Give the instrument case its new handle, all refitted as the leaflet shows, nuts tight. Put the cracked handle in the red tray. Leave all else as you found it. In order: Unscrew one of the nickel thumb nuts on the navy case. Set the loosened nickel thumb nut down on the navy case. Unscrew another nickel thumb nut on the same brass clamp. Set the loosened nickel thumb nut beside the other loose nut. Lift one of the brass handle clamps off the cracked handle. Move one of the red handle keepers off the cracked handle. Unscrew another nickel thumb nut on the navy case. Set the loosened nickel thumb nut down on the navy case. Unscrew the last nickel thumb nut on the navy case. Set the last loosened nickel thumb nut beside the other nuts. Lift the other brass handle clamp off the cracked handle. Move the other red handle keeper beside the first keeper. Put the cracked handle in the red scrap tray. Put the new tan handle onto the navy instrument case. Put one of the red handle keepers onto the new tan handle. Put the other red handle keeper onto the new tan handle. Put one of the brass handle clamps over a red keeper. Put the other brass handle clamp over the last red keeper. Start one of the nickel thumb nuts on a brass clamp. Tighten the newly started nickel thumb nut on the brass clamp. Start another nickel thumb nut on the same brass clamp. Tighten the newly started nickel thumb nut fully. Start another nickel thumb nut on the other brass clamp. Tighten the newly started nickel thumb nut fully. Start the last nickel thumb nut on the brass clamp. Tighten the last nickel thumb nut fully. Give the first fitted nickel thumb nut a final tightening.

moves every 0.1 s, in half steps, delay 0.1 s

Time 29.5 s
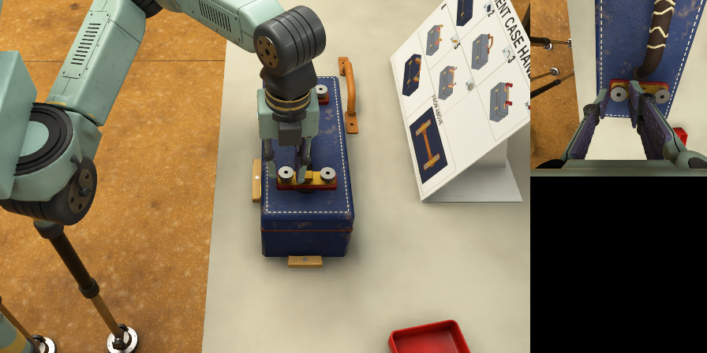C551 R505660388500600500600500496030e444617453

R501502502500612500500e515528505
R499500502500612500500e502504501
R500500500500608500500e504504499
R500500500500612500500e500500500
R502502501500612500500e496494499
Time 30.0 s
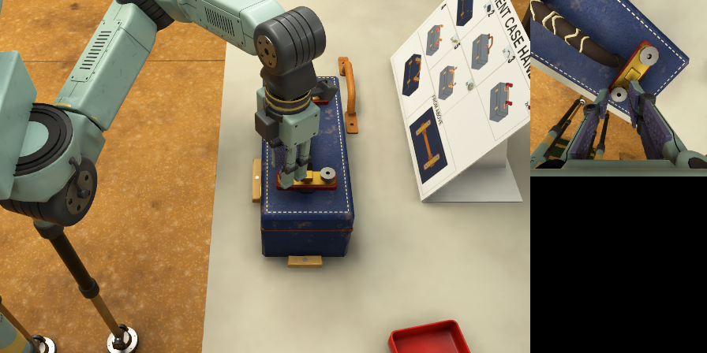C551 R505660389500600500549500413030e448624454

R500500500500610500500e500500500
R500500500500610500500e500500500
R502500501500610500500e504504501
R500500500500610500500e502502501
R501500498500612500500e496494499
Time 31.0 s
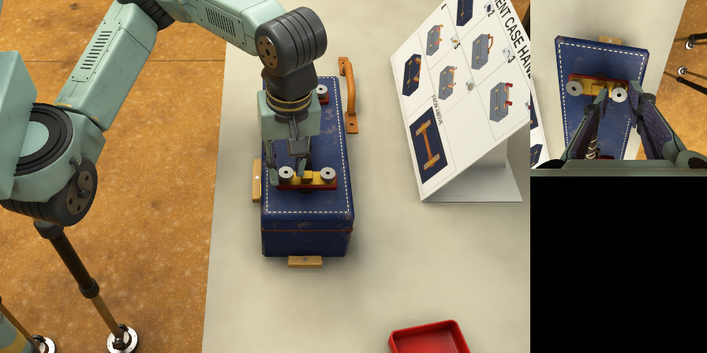C551 R505660388500600500400500498030e448624454

R500500500500612500500e498496499
R500500500500610500500e504506501
R500500500500610500500e502502501
R500500500500612500500e496492499
R498500499500610500500e501498498
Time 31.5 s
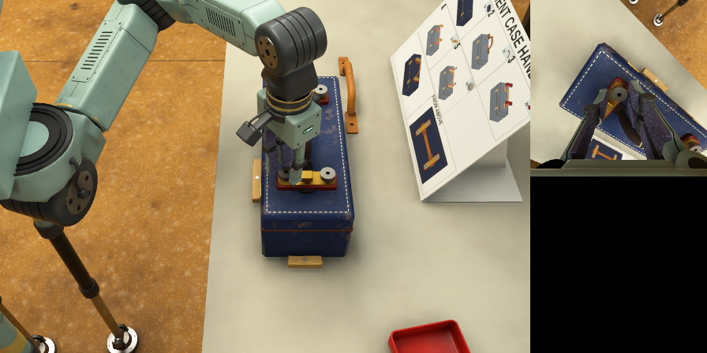C551 R505660389500600500446500584030e448624454

R498500499500610500500e500502500
R500502500500614500500e508512500
R500500500500610500500e504504499
R500500500500600500500e506510500
R500500500500582500500
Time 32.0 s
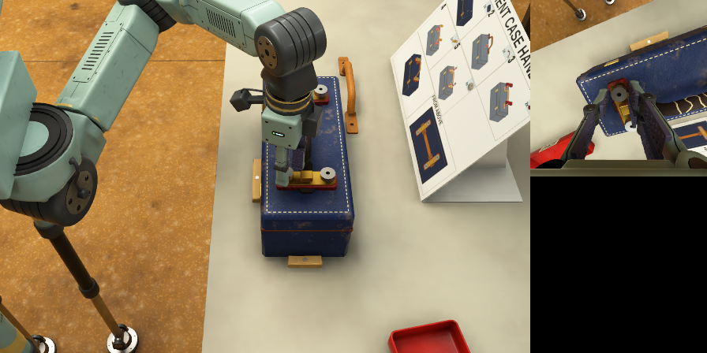C551 R505660388500600500543500590030e449625454

R500500500500550500500
hold
hold
R500500500500500500488
hold
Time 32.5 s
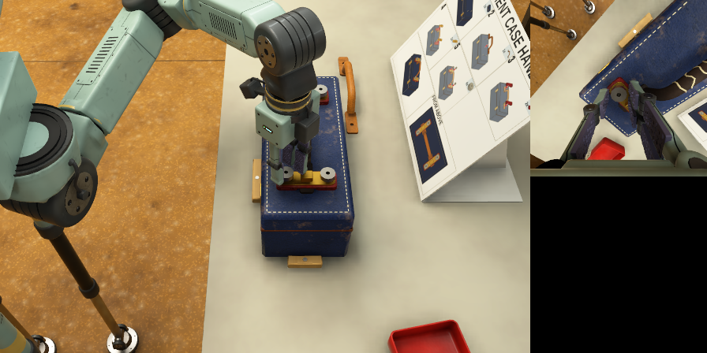C551 R505660388500600500568500574030e451629455

hold
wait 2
R500500500500500500494
hold
hold
R500500500500466500500
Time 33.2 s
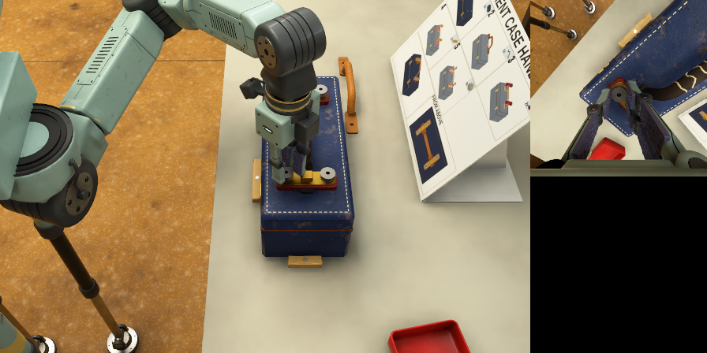C551 R505660388500600500568500574023e451629455

R500500500500430500500e478460496
R500500500500408500500
R500500500500398500500
R500500500500392500500
R500500500500386500500e484468491
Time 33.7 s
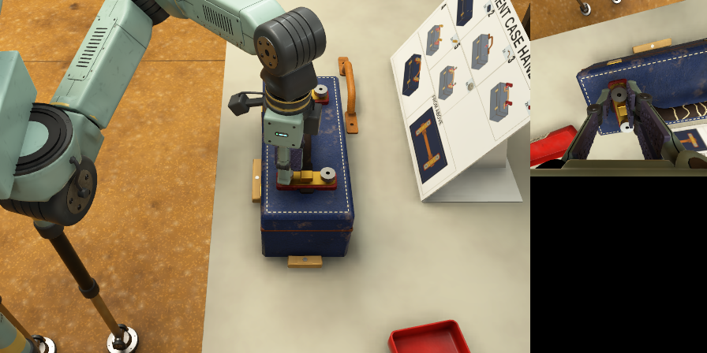C551 R505660388500600500513500599022e446620454

R500500500500388500500e497490495
R500500500499390502500e501498498
R500500500499388502500e501498498
R500500500500390500500e500500500
R500500500500388500500e501498498
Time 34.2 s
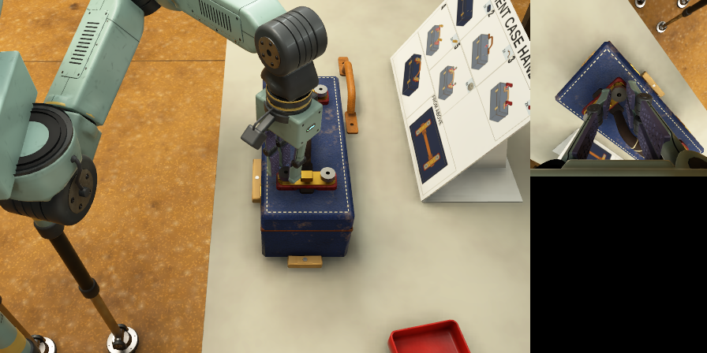C551 R505660389500600500421500562022e443616452

R500500500500388500500e500500500
R500500500500388500500e506508502
R500500500500390500500e500500500
R500500500500390500500e496494499
R500500500500388500500e502502501
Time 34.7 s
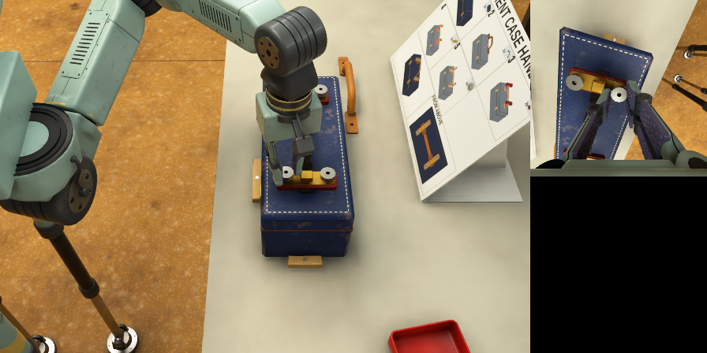C551 R505660389500600500406500465022e443616453

R500500500500388500500e498498499
R500500500500386500500e496496499
R500500500500388500500e502504501
R500500500500390500500e505510504
R500500500500390500500e498496499
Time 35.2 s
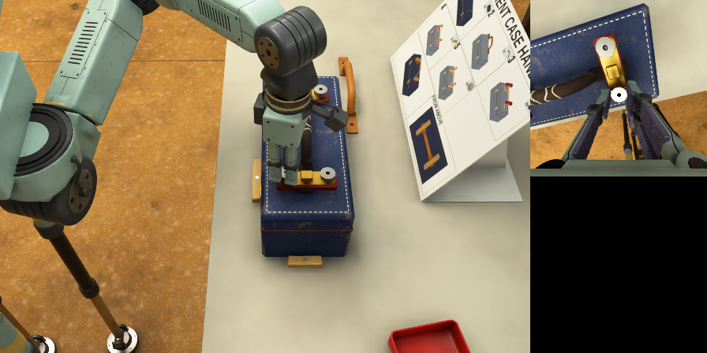C551 R505660389500600500482500402022e443615452

R500500500500388500500e498496499
R500498500501390498500e502504501
R500498500500388500500e499496498
R501498498500388500500e499494498
R501498498500388500500e502502501
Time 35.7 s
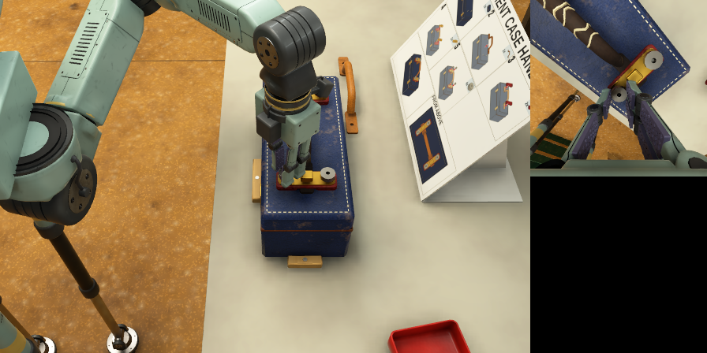C551 R505660389500600500575500433022e443615452

R500498500500388500500e497492497
R500498500500392500500e493486496
R500498500502400501500e495486494
R500498500502416501510
R500500500500450500507
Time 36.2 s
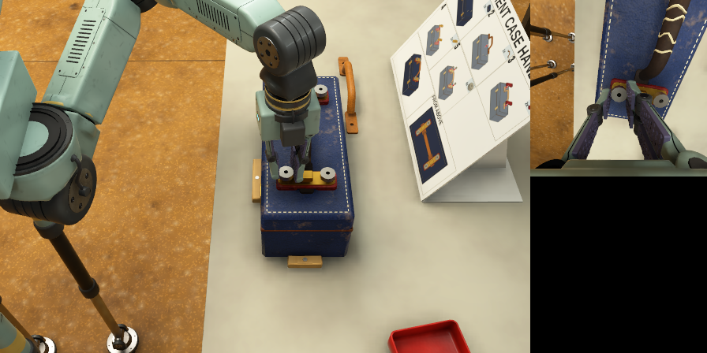C551 R505660388500600500597500526022e442613452

R500500500500482500500
hold
R500500500500506500500
R500498500500534500500
R500500500500566500500e521540515
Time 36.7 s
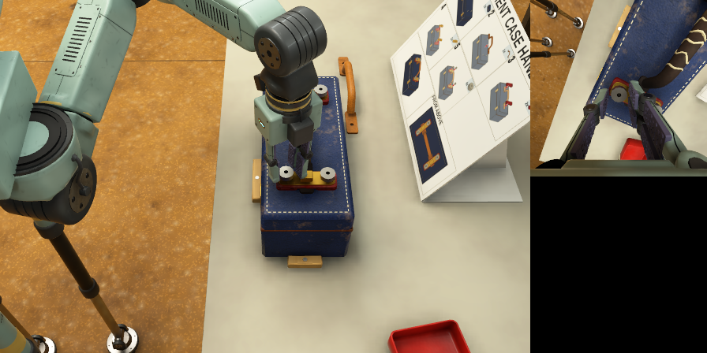C551 R505660388500600500589500545030e441611451

R500502500500590500500
R500502500500604500500
R499500502500608500500
R499500502500610500500e518528503
R502502501500612500500e504506501
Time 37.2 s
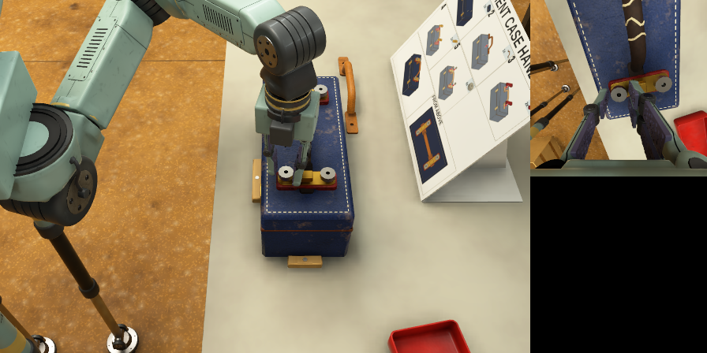C551 R505660389500600500594500467030e447623454

R502500501500610500500e501496498
R500500500500612500500e498496499
R500500500500612500500e498498499
R500500500501612498500e504508501
R502500501500610500500e502502501
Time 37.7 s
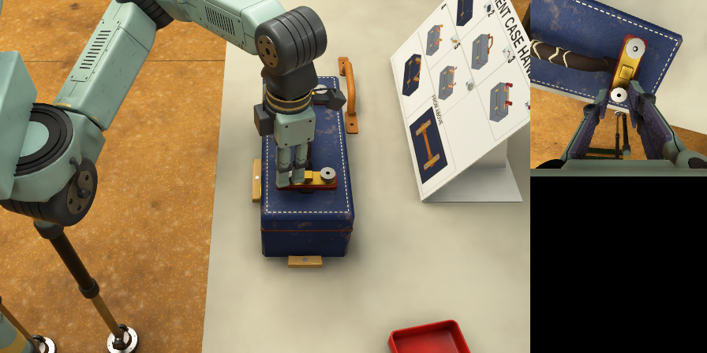C551 R505660389500600500520500402030e448624454

R502502501500612500500e496492499
R500500500500612500500e500500500
R500500500500612500500e500500500
R501500498500610500500e504506501
R501500498500612500500e502502501
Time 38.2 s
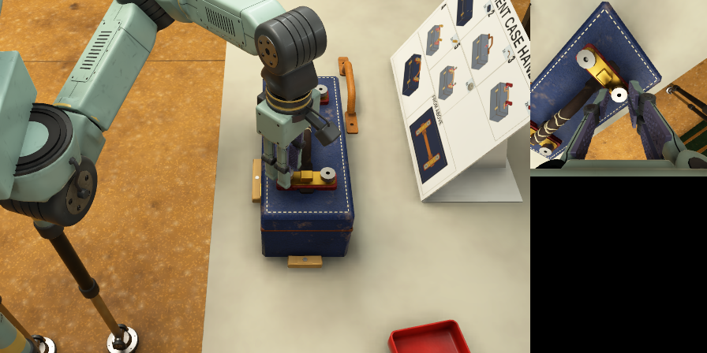C551 R505660389500600500426500432030e448624454

R501500498500614500500e496494499
R500500500500612500500e498498499
R500500500500608500500e502504501
R500500500500612500500e502502501
R500500500500612500500e500498500
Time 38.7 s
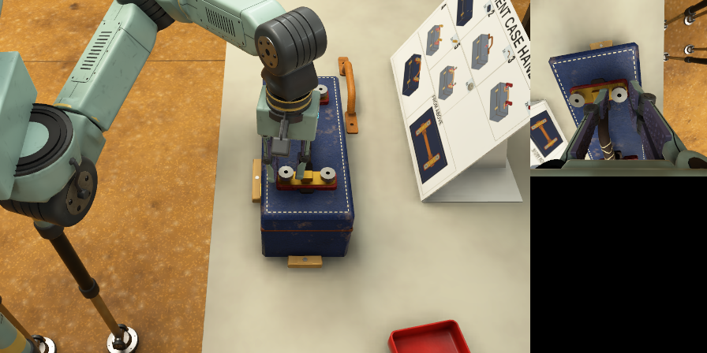C551 R505660388500600500404500527030e448624454

R498500499500612500500e498496499
R498500499500612500500e498496499
R500500500500612500500e504506499
R500500500500610500500e502502499
R500500500500610500500e504504499
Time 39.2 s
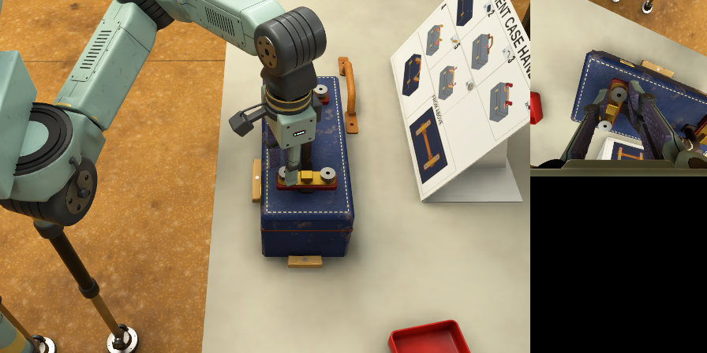C551 R505660388500600500475500597030e448624454

R498500499500610500500e502502501
R498500499500600500500
R500500500500582500500e516526501
R500500500500548500500
hold
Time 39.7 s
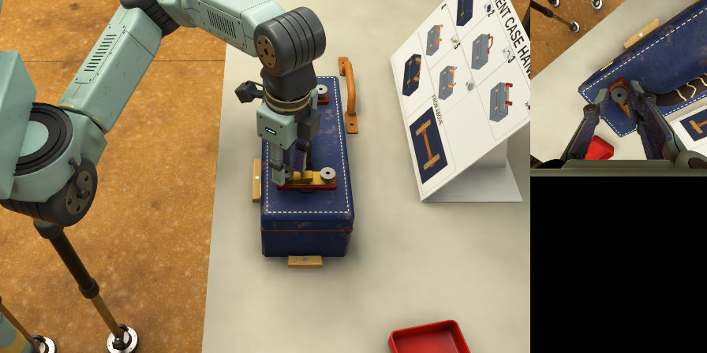C551 R505660388500600500562500579030e450628455

R500500500
R502500501500500500488
hold
R500500500
hold
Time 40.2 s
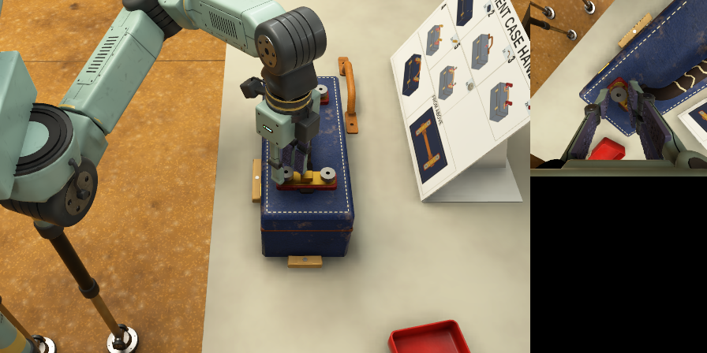C551 R505660388500600500568500573025e451629455

hold
hold
hold
hold
R500500500500466500500
R500500500500430500500
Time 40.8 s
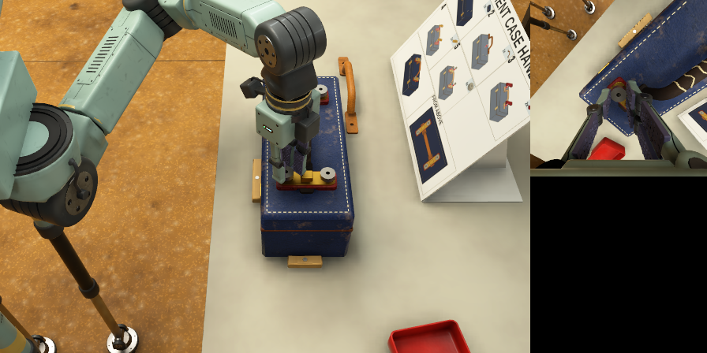C551 R505660389500600500566500575023e451629455

R501500498500408500500e473452494
R501500498500398500500
R501500498500388500500
R501500498500386500500e481468492
R501500498500388500500e497492497
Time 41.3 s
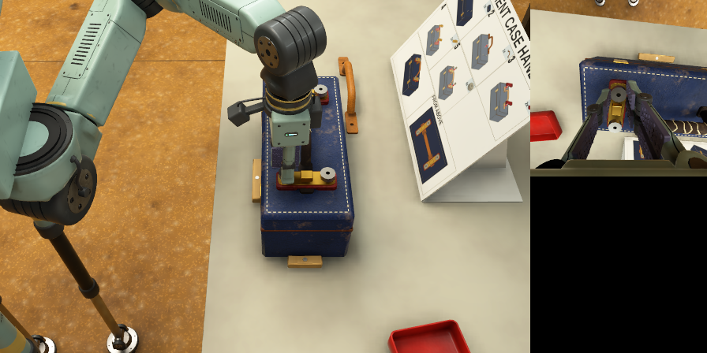C551 R505660389500600500481500598023e444617453

R501500498500390500500e499494498
R501500498500388500500e500498500
R502500499500390500500e504504501
R502500499500390500500e502504501
R502500499498388499500e499504502
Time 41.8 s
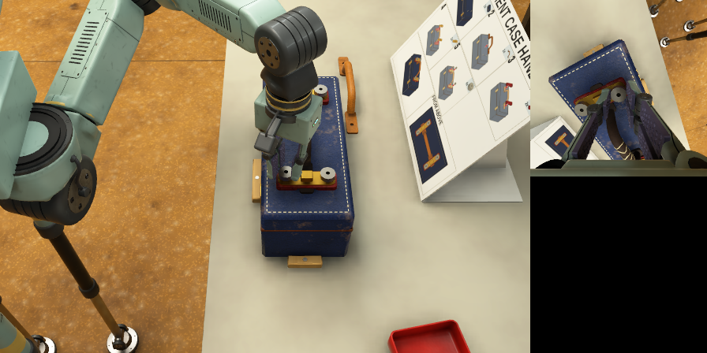C551 R505660389500600500406500535023e443615452

R502500501498388499500e499502502
R502500501500390500500e499500502
R502500501501388498500e500502500
R502500501501390498500e500502500
R502500501500388500500e500500500
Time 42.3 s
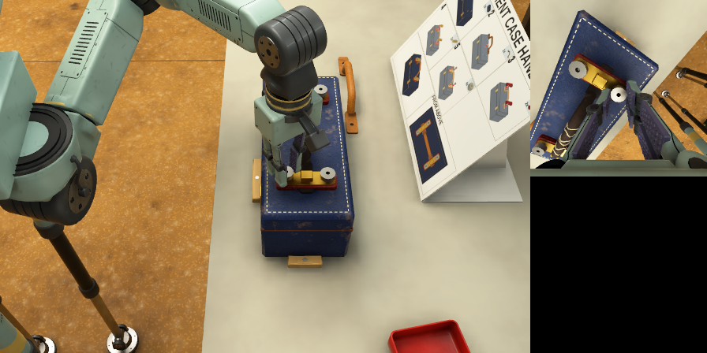C551 R505660389500600500422500438023e443615452

R502500501500388500500e500500500
R502500501501388498500e501506502
R502500501501388498500e498498499
R502500501500390500500e498496499
R500500500500388500500e502504501
